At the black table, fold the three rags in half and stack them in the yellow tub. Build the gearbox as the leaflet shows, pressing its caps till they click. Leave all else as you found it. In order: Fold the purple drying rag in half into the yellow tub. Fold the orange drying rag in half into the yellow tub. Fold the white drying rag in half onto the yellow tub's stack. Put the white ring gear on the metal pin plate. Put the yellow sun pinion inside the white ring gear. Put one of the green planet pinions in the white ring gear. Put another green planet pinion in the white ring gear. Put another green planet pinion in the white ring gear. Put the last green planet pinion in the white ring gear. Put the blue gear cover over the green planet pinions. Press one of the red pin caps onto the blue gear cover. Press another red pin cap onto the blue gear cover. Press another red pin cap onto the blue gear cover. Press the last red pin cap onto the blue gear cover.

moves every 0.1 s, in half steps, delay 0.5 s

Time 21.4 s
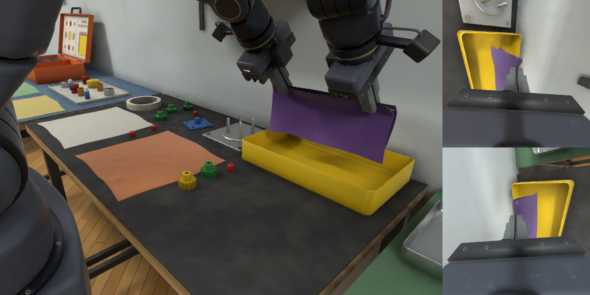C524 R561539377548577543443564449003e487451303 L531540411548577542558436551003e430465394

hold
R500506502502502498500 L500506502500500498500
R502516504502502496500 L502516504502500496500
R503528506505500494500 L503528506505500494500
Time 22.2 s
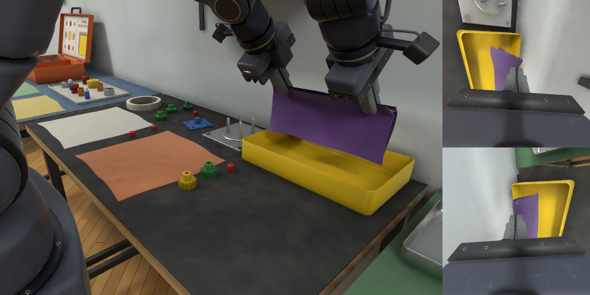C524 R561541377549576543443565450003e488452304 L532541411549576543557435550003e431466393

R526514524 L524516522
R528510525 L528510525500500498500
R528508525 L528510527
R528506527 L528506529
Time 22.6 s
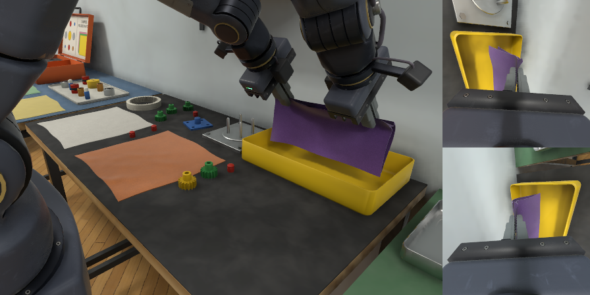C524 R563547379551573545445568452003e490453309 L534547413551573545555432548003e433468392

R528504527 L528504529
R530500527 L530502527
R530500525 L528500527
R524498522 L522500522
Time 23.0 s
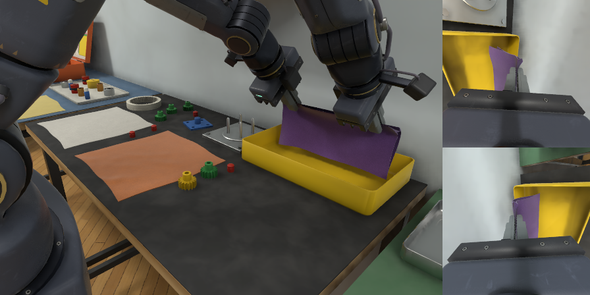C524 R569551384552572545446569452003e494457315 L539551418552572546554431548003e437474394

R515498513 L515500515
R505496507 L505498509
hold
R498498500
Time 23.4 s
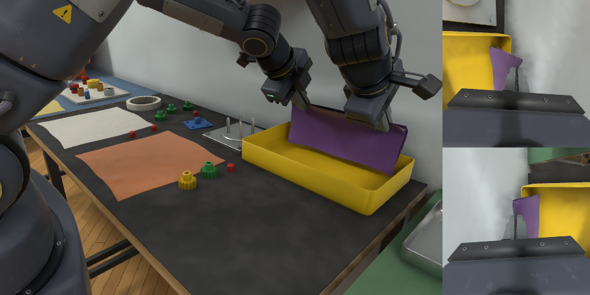C524 R576552391552572545446569452003e501464318 L547552424552572546554431548003e442483398

hold
hold
hold
hold
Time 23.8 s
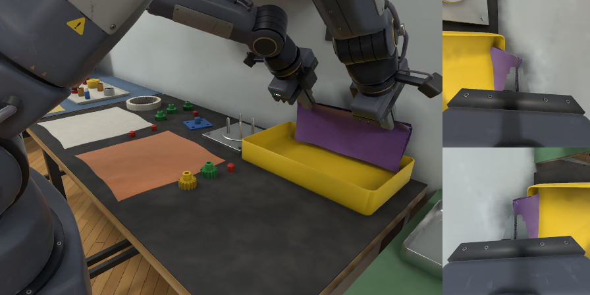C524 R579552393552572545446569452003e503466319 L549552426552572546554431548003e443485398

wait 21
R494500497 L494502499
R490504495 L490506495
R487508493 L487510493500500502500
R485512491500500502500 L485510491
R483512488 L483514488
R483512486500500502500 L483514486498500502500
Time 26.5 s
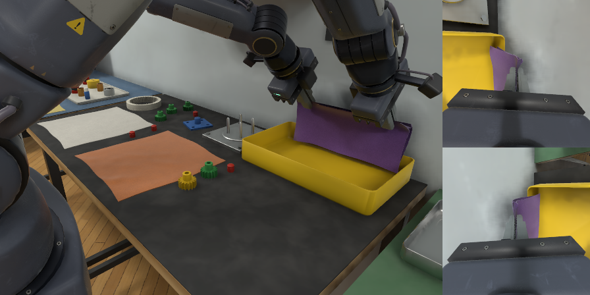C524 R579552393552572545446569452003e503466319 L549552426552572546554431548003e443485398

R483512488500500502500 L481514488
R483512488 L481512488498498502500
R483514488498500502500 L483512488498500502500
R483512486498500502500 L483512486498500502500
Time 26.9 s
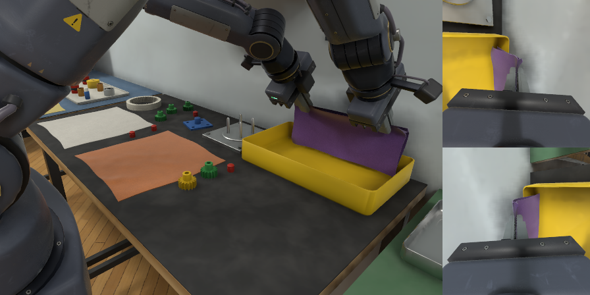C524 R577554391552572545446569452003e502465319 L547555425551573545555431548003e443484398

R483514488498500502500 L483512488498500502500
R483512488498500502500 L483512486498500504500
R483514488496500504500 L483514488498500504500
R483514486496500504500 L483516486498500504500
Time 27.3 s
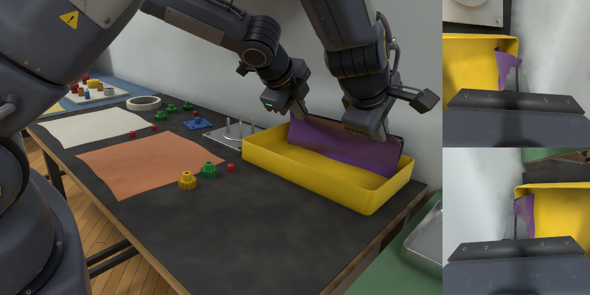C524 R574558389551573545445568452003e501464319 L544558422550574545555433549003e442482397

R483514488498500504500 L483516488498500504500
R483514488498500504500 L483516488496500504500
R483516488496500504500 L483516488496500504500
R485516489496500504500 L485514489496500504500
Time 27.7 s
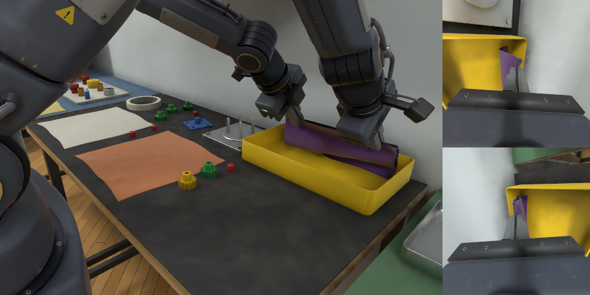C524 R571561386549575544444566451003e500463319 L541561420549576543557434550003e442481396

R485516489498500504500 L483514488498500504500
R483516488498500504500 L483516488498500504500
R483516488496500504500 L485516489498500504500
R485514491496500504500 L485516489496500504500
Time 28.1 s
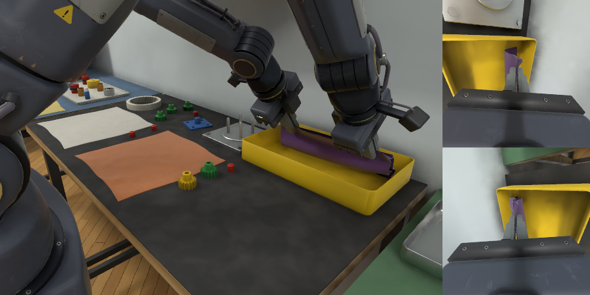C524 R568564383547577542442563449003e500463319 L538564417547578542559437551003e442481396

R487512491 L487512493
R491508493498500502500 L490508495498500502500
R494502497
hold
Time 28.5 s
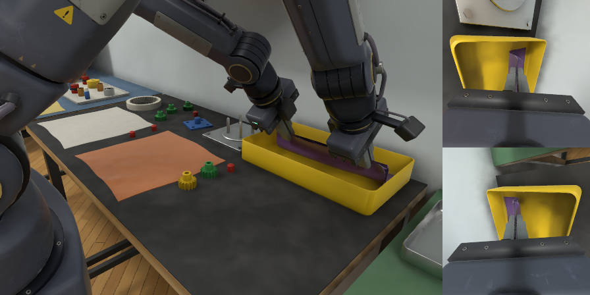C524 R565568381545580540440560448003e501464319 L535568415545580540560440553003e441481396

L496498500
hold
hold
R494500497 L494502497
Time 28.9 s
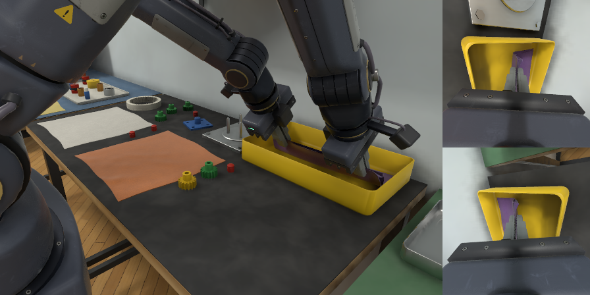C524 R563571379543582539439558446003e501464319 L533571413543582538561442554003e442481396

R492504495 L492506495
R492506495498500502500 L492506495498500502500
R492508495 L492506495
R492508495 L490508495
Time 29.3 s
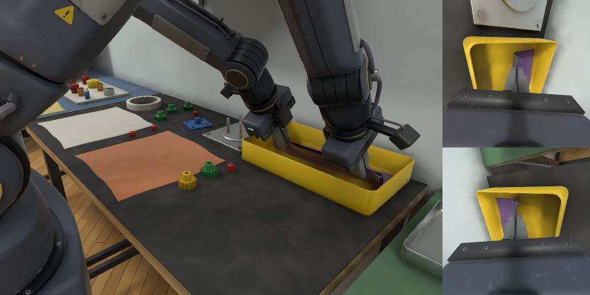C524 R563571379543582538439558446003e501464319 L533571413543582538562443554003e442481396

R490508495 L490508495
R490506495498500502500 L490508495500500502500
R493508493 L492508495498500502500
R493508493 L493508493
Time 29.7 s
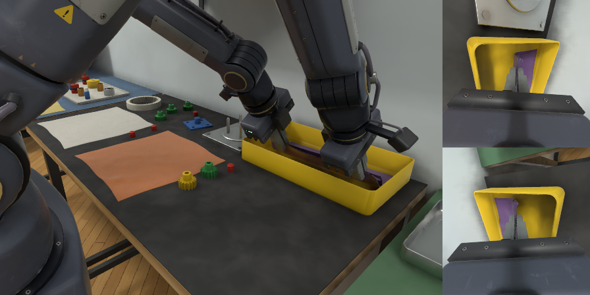C524 R562572378542582538438557446003e501464320 L532572412542583537562444555003e442481396

R493506493 L492506495
R492504495498500500500 L492504495500500502500
L494502497
hold
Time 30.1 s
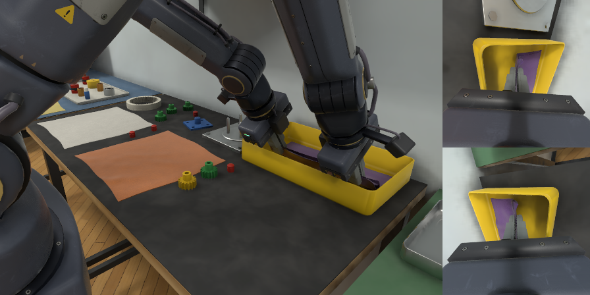C524 R561574377541583537438555445003e501464320 L531574411541583537563445555003e442481395

hold
hold
R498498500500500500512 L498498500500500498512
hold
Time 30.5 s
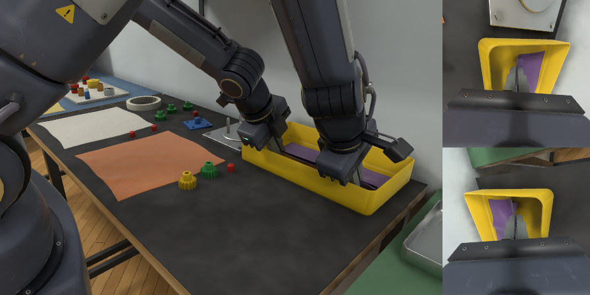C524 R560576376541584536437555445003e501464321 L530576410541584536563446555003e442481395

hold
hold
hold
hold
hold
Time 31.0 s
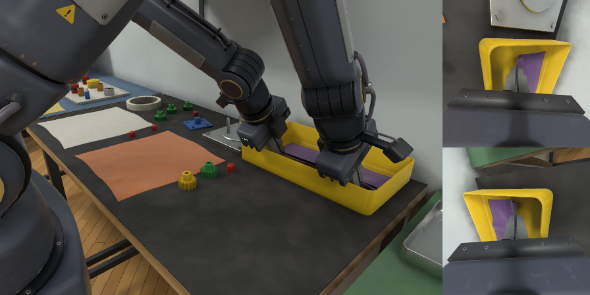C524 R560576376541584536437555444003e501465321 L530576410541584536563445555003e442481395

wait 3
R496496500 L496496500
R494492497 L494492497
R490486495 L490486495498500500500
R487480493500500502500 L487480491498500502500
R485476491 L485476491
R485476489500500502500 L487474489
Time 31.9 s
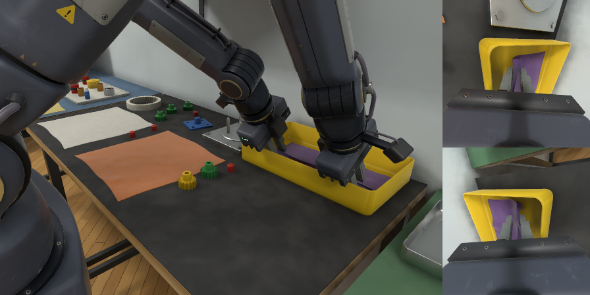C524 R560576376541584536437555444015e501465321 L530576410541584536563445555015e442481395

R485476489498500502500 L487476491
R485474491 L485474491498500502500
R487474491498500502500 L485474491
R487474491498500504500 L487474491496500504500
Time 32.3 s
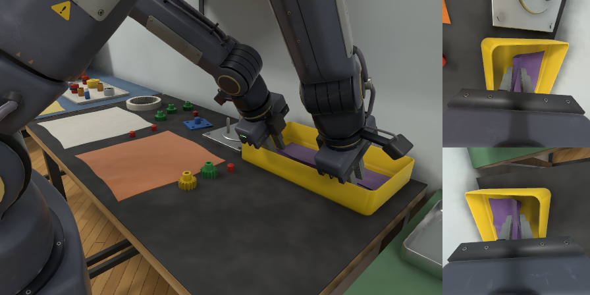C524 R558573375540584536437554444015e499462318 L528573408540584536563446556015e440478395

R487474491498500504500 L489476489
R489472493498500504500 L489474493498500504500
R489474493496500504500 L487472493498500504500
R489474491496500504500 L487474493496500504500
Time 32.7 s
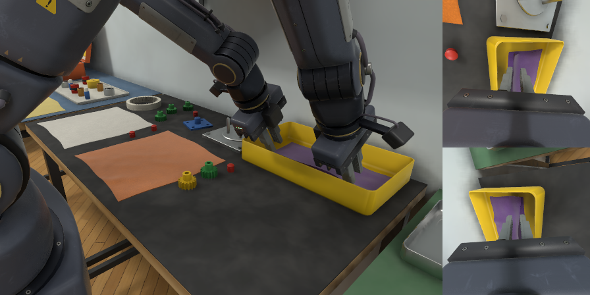C524 R556568373540585535436553444015e497459313 L526568406540585535564447556015e437474395

R489474493 L489476493496500504500
R491480493498500502500 L490480495
R492486497498500502500 L494486495
R496492500 L496492498
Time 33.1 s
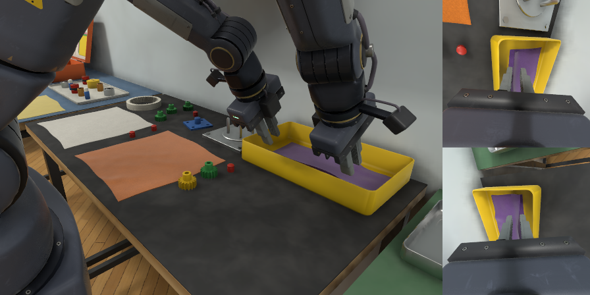C524 R554564371537586534435550443015e495457309 L524564405538586533565449557015e436472396

hold
hold
hold
R476496498498500504522 L476498500495500506522
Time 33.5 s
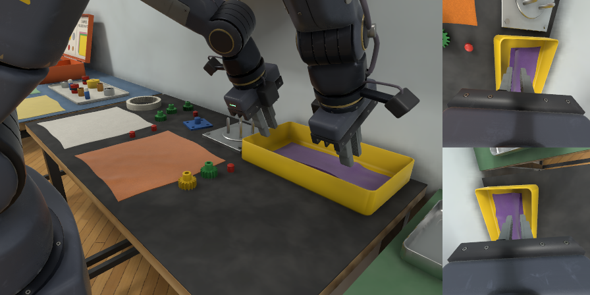C524 R552559369535588531434547442015e493455306 L522559403536588531566452558015e433470397

R450494497493500509500 L450496499491500509500
R422492499489500515500 L424492499489500513500
R406492499484502517500 L408492500486502517500e452472544
R398492501484502519500 L400492501484502519500
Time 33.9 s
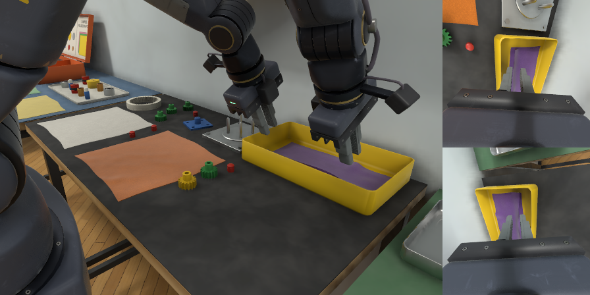C524 R552558369535588531434547442015e493455306 L522558403536588531566452558015e433469397

R397492505484502519500 L399494507484500519500
R403496511486500517500 L402498513486500517500
R402498521487500515500 L402500521486500517500
R405502532489500513500 L405502532489502515500
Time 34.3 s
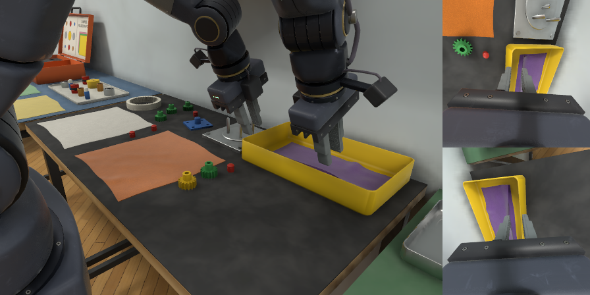C524 R541558369528592526430538439032e490453305 L511557402530592526569461561028e428466400

R406504538491502511500 L406504538491502513500
R412506540493502509500 L412506542491500509500
R411504546493500509500 L413506546491500509500
R411506548493500509500 L415506549493500509500
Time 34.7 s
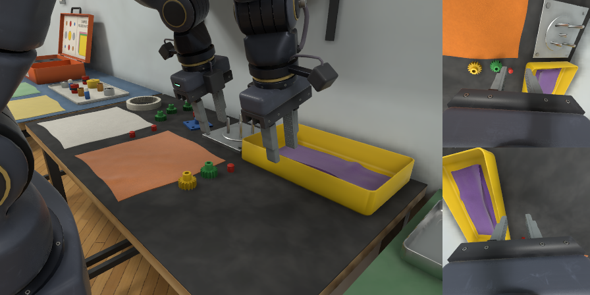C524 R521557370517597516426523437037e484450306 L491557404518597516573476564037e417460409

R415506547493500507500 L417508547493502509500
R417510547493500507500 L417510547493502509500
R417514547493502509500 L417512547493500507500
R420522545495502510500 L420520545495500508500
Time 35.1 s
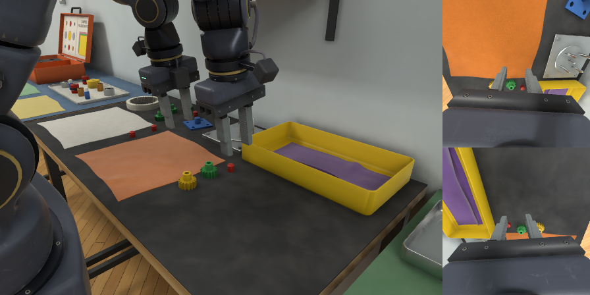C524 R502558378510599509424514436037e482449312 L473558412511599509575486564037e404456416

R426530541495500508500 L426532541495500508500
R445554531 L445556531
R470572515498500502500 L470572517498500504500
R488570503 L488568505
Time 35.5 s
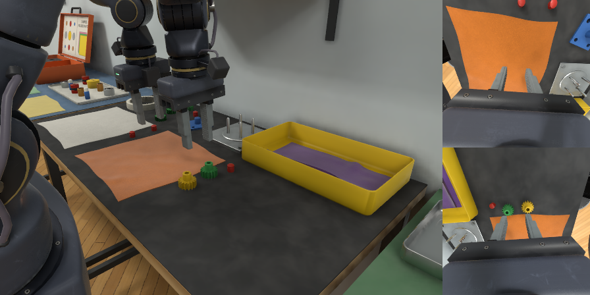C524 R484560388505600503424506436037e481450324 L455560422505600503577495564037e391454421

R496548502 L496548500
R498524498 L498524496
hold
hold
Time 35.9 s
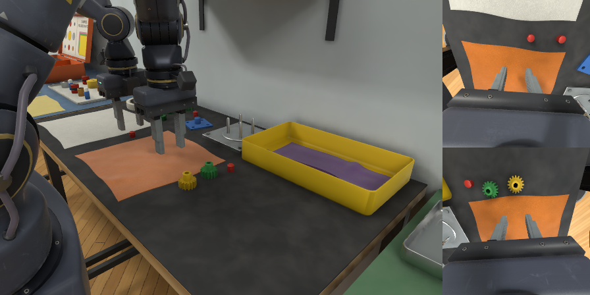C524 R471569395500600500423500436037e480455337 L442569430501600500577499564037e384455425

hold
hold
hold
R500500498 L500500498
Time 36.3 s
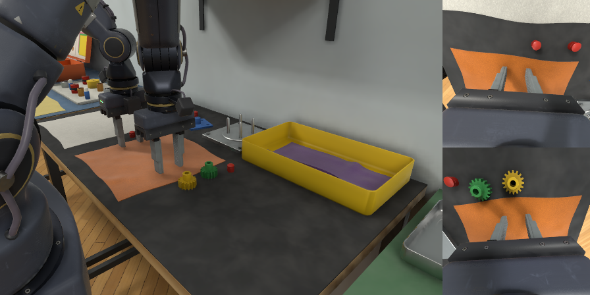C524 R470578396500600500423500436037e480460345 L441578430500600499577501564037e390460429

R502500496
hold
L500498498
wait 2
R498502498 L500502498
R498508498 L500508498
R498514498 L500512498
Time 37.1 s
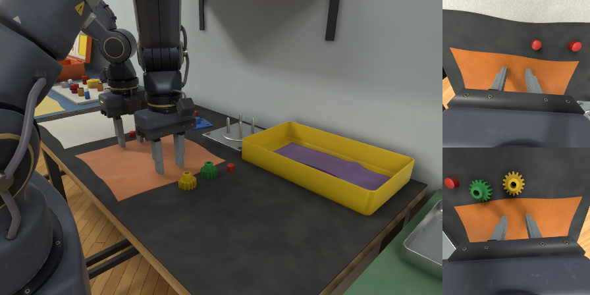C524 R470578396500600500423500436037e480460345 L441578430500600500577501564037e390460429

R498514500 L500512500
R498512500 L500510500
L500510500500502500500
L500506500
R498506500
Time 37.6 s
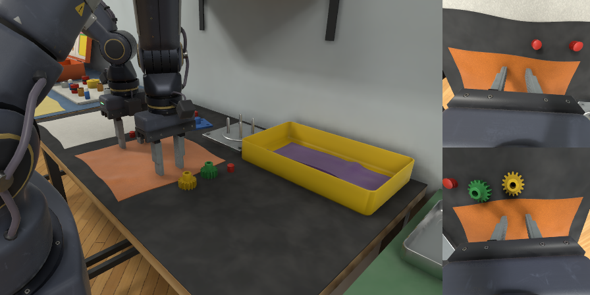C524 R470579395500600500423500436037e480460346 L441579430500600499577501564037e391460429

L500504500
R498504500
L500502500
R498502500
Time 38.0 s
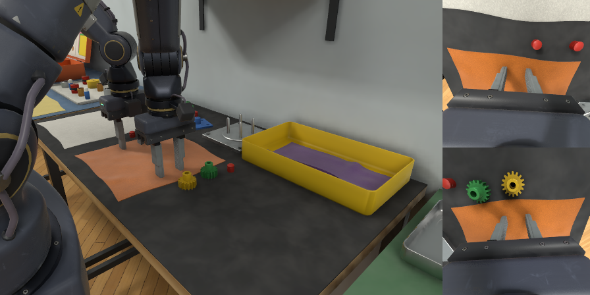C524 R470580395500600500423500436037e480461347 L441579430500600500577500564037e392461429

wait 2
R498502500502500502490 L500502500500500498490
R498504500502500502490 L500502500500500500490
R498504500502500500490 L500502500500500500490
R498504500500500500500
R500502498500500500490 L496504498500500500490
hold
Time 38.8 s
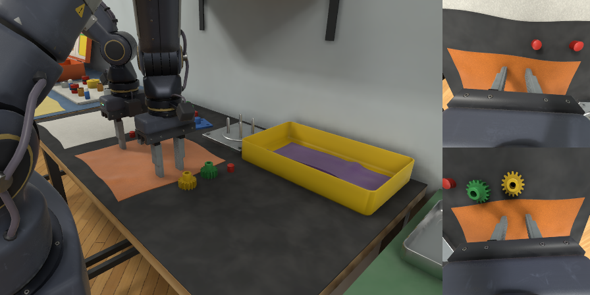C524 R470580395500600500423500436037e480461347 L441579430500600500577500564037e391461429

R500504498500500500497
hold
hold
hold
